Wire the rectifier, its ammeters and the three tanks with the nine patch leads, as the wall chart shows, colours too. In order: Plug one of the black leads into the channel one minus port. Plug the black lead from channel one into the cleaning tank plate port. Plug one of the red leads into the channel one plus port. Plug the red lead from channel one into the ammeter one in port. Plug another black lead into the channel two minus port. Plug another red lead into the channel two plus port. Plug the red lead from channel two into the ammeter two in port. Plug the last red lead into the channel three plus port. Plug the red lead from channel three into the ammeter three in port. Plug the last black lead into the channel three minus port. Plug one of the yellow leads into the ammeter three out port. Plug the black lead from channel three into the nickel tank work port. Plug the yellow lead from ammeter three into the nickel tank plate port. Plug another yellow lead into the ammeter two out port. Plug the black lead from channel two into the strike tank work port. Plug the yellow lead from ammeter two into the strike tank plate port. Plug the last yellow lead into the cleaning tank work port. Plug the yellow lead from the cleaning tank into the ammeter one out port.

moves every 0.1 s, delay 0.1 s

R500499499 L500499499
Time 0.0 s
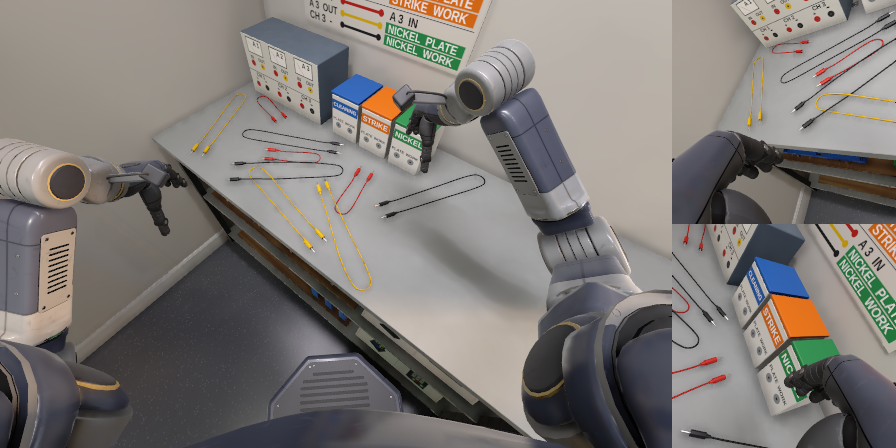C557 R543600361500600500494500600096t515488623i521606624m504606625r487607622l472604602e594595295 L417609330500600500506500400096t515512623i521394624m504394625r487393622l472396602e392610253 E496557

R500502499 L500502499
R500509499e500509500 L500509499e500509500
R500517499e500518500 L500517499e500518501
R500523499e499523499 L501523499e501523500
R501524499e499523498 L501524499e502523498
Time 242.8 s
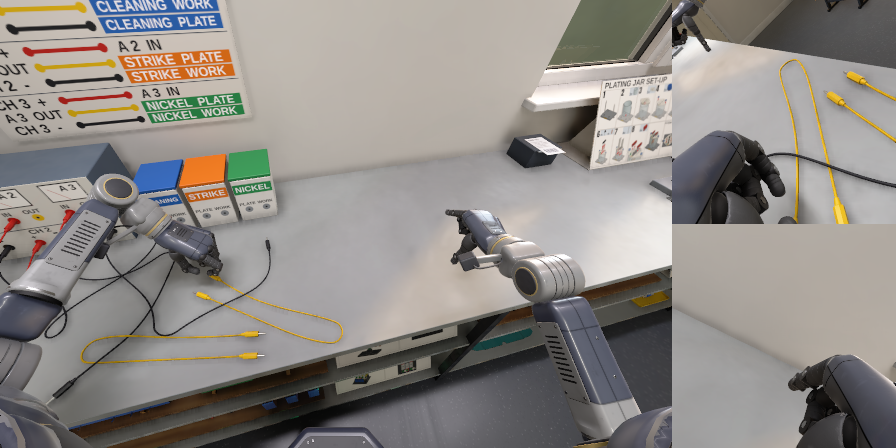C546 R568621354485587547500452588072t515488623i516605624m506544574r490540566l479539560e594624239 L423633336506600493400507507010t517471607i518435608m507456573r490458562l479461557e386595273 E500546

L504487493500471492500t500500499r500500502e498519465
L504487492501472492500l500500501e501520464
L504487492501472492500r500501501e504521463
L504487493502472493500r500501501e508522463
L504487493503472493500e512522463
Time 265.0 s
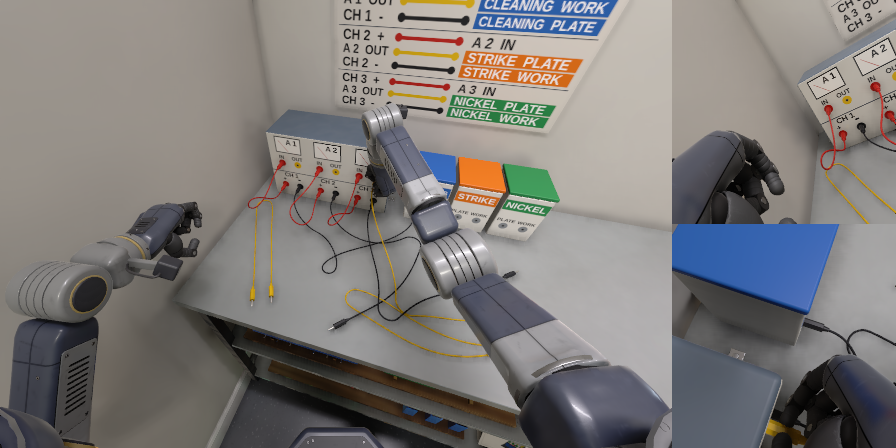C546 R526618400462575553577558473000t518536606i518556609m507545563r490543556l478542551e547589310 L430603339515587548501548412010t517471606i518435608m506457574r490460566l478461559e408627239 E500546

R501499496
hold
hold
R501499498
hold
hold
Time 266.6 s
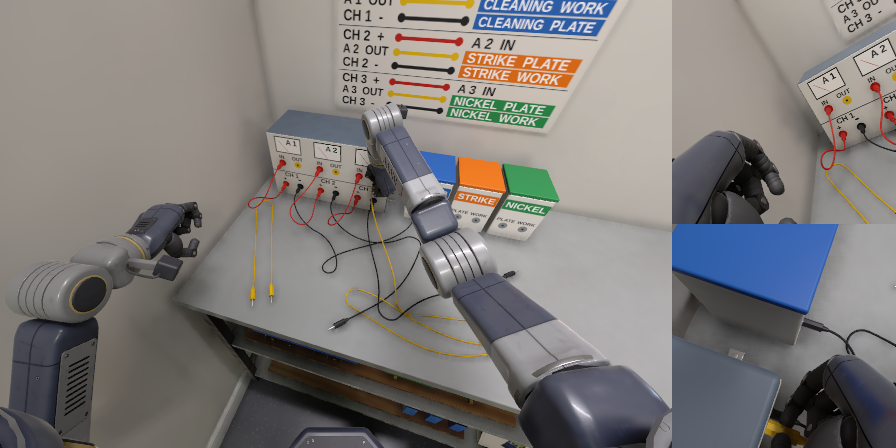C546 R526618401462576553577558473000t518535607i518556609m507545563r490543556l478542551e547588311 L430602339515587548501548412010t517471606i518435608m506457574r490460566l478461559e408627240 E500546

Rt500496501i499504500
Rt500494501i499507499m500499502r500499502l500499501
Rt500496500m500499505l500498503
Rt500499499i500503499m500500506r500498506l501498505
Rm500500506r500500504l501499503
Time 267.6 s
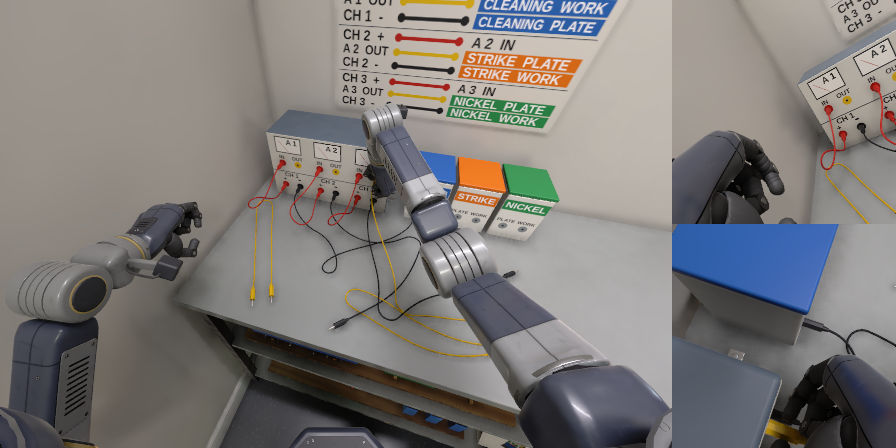C546 R526618401462576553577558473008t517531607i518563608m507544574r490541564l478540557e547588311 L430602339515587548501548412010t517471606i518435608m506457574r490460566l478461559e408627240 E500546

Rr500500502
R500496494t500498500i499502500r500500502
R497490486
R496484479500496499500i500501500r500499501l501499501
R496481474498490495500
R497482473496483491500
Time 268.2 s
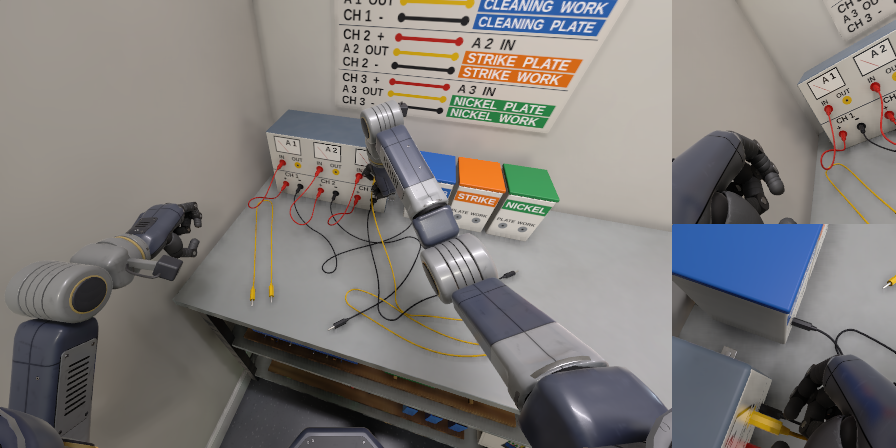C546 R525614395461576552578558475010t517529606i517565608m507544574r490541566l478540559e548592310 L430603339515587548501548412010t517471606i518435608m506457574r490460566l478461559e408627240 E500546

R499486475495477488500
R502489476496474486500
R504490477497473485500
R507492477498474484500e519505497
R510494478500474484500
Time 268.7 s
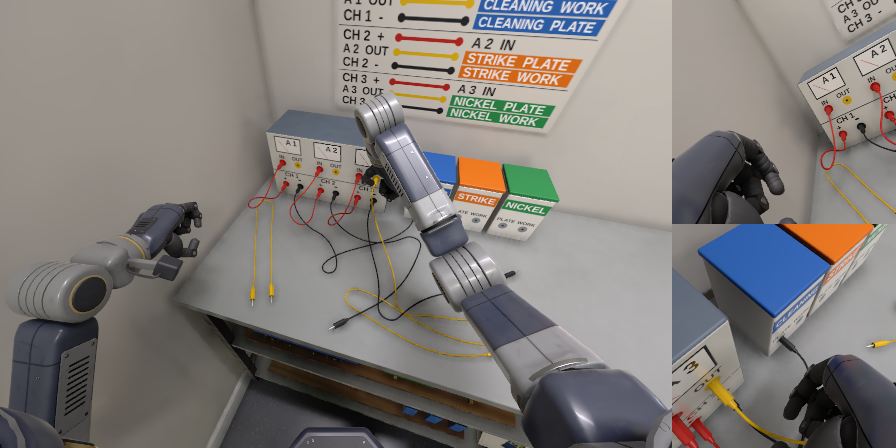C546 R524607381463588530593536508010t517529606i518565608m507544574r490540566l479539560e553595308 L430603339515587548501548412010t517471606i518435608m506457574r490460566l478461559e408627240 E500546

R512495480501474485500
R514496480503474485500
R515496481505474485500
R517496481505474486500
R518497481506475487500e534512481
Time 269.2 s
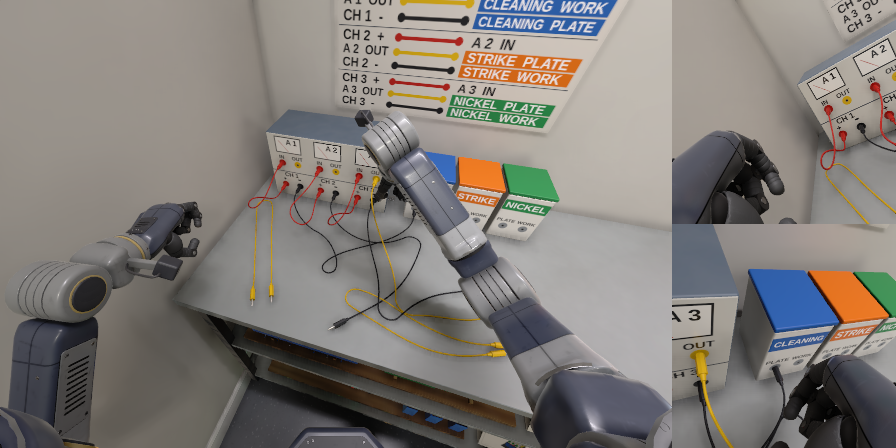C546 R531605370479596519583507555010t517529606i518565608m507544574r490540566l479539560e566601304 L430602339515587548501548412010t517471606i518435608m506457574r490460566l478461559e407627240 E500546

R519498481508475488500e536514476
R521497481510475489500e536517469
R523497479511475489500e535520461
R525497477512475490500e534522452
R528496474513476492500
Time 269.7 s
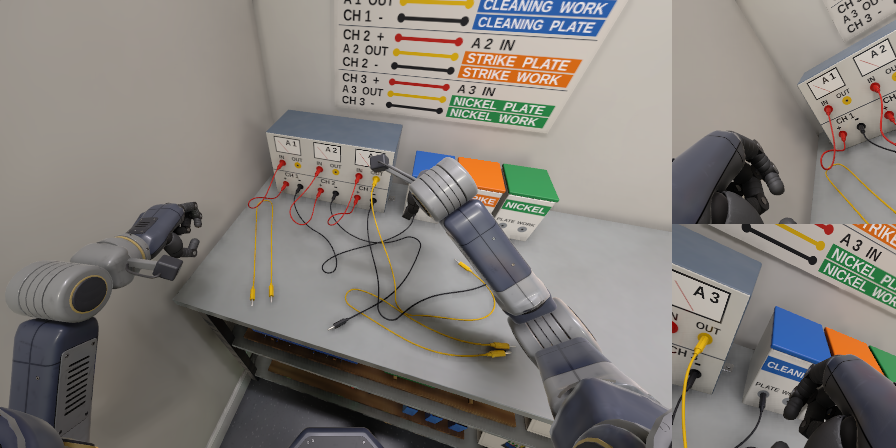C546 R544603358492595530541476588010t517529606i518565608m507544574r490540566l479539560e590612282 L430603339515587548500548412010t517471606i518435608m506457574r490460566l478461559e407627240 E500546

R531495471512477494500
R533495469511480496500
R532497471509485497500
R528500475507490498500e493515447
R523503480504493499500e490510460
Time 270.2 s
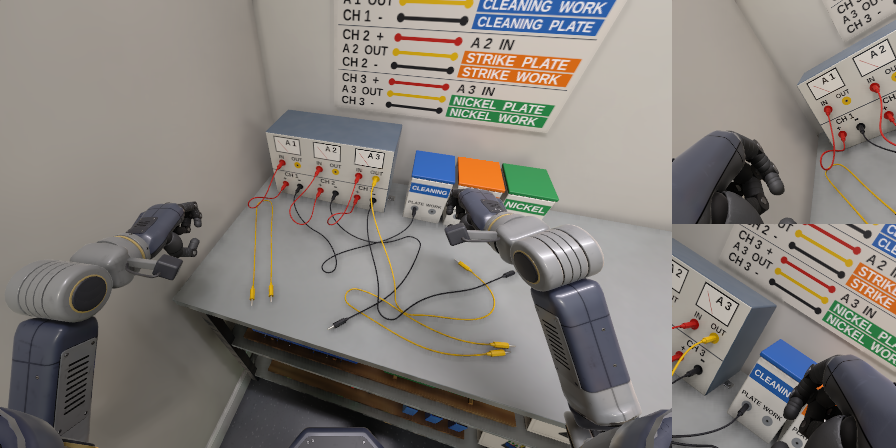C546 R559601345487588545507456589010t517529607i518565608m507544574r490540566l479539560e593623253 L430602340515587548500548412010t517471606i518435608m506457574r490460566l478461559e407627240 E500546

R517504485502496499500e488508473
R511504490e491506485
R505503495500500500500e496503494
hold
hold
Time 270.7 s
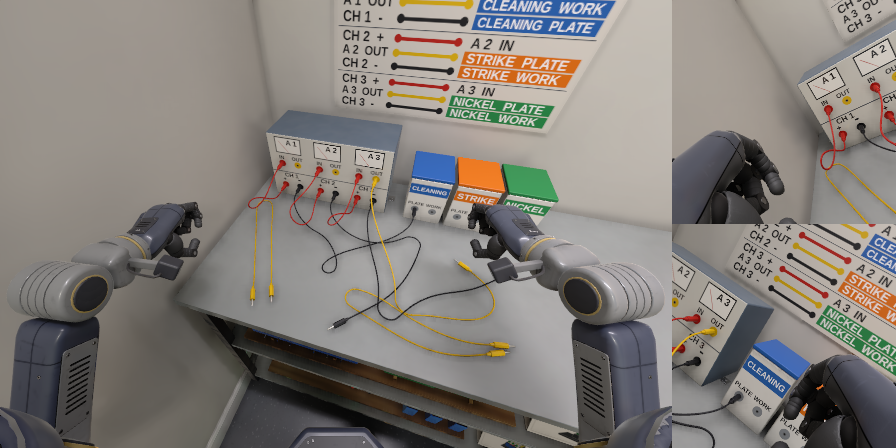C546 R567603338485586548500451587010t517529607i518565608m507544574r490540566l479539560e588628239 L430603340515587548501548412010t517471606i518435608m506457574r490460566l478461559e407627240 E500546

hold
hold
hold
R500500499
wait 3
B500495497
B499487492
B497476486
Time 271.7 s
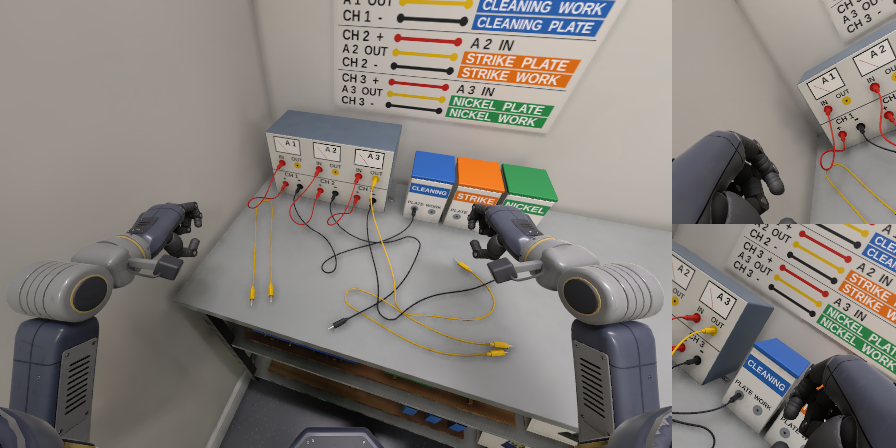C546 R567603338485587548500452588010t517529606i518565608m507544574r490540566l479539560e589628239 L430603340515587548501548412010t517471606i518435608m506457574r490460566l478461559e408627240 E500546

B496466480
B496457474
B495450469
B494444466
B493440463
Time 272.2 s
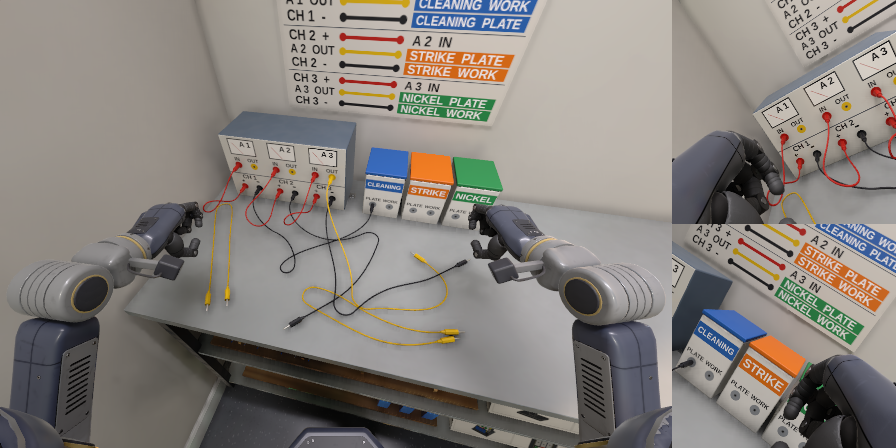C546 R567603338485587548500452588010t517529607i518565608m507544574r490540566l479539560e589628239 L430603339515587548500548412010t517471606i518435608m506457574r490460566l478461559e408627240 E500546

B492437461
B492435460
B492435460
B492436461
B493439463
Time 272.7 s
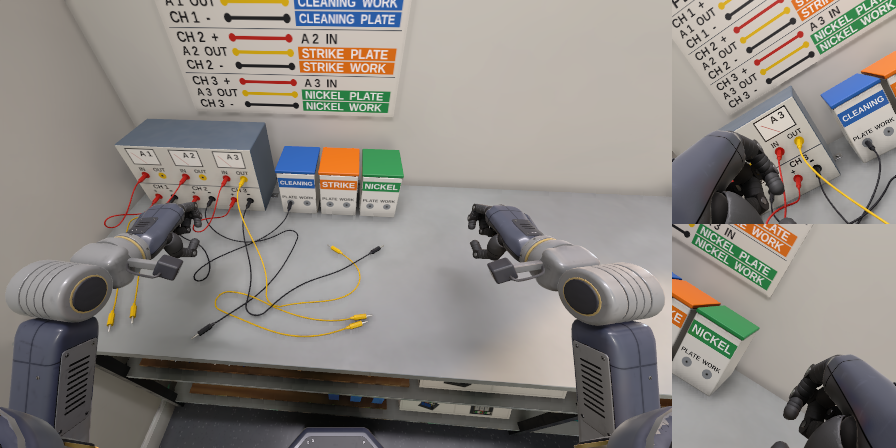C546 R567603338485587548500452588010t517529606i518565608m507544574r490540566l479539560e588628239 L430602339514587548500548412010t517471606i518435608m506457574r490460566l478461559e407627240 E500546

B494445466
B494452470
R497499499 B495459475
B497467480
B498476486
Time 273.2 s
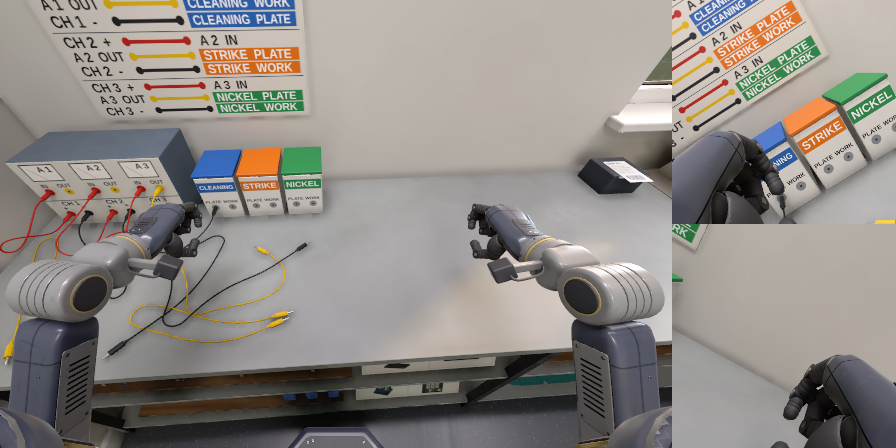C546 R566603338485586548500452588010t517529607i518565608m507544574r490540566l479539560e587628239 L429602340514587548500548412010t517471606i518435608m506457574r490460566l478461559e406627240 E500546

B499487492
hold
hold
hold
hold
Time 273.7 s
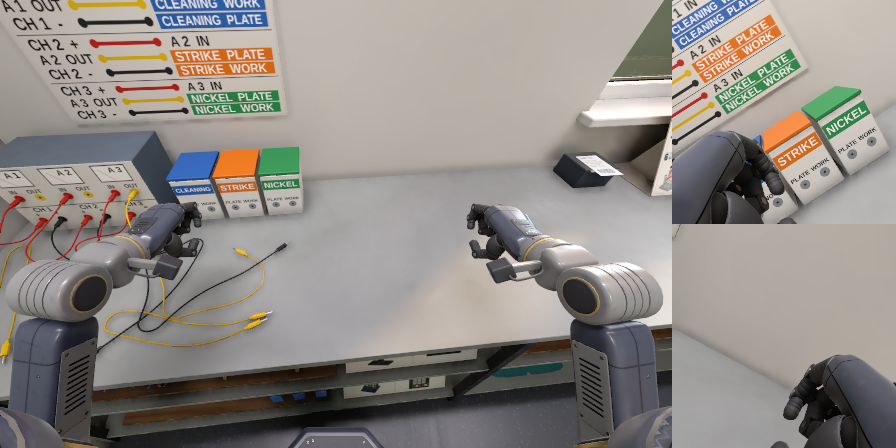C546 R567603338485587548500452588010t517529607i518565608m507544574r490540566l479539560e589628239 L430603340515587548501548412010t517471606i518435608m506457574r490460566l478461559e408627240 E500546

hold
hold
hold
hold
L505506503499498499500
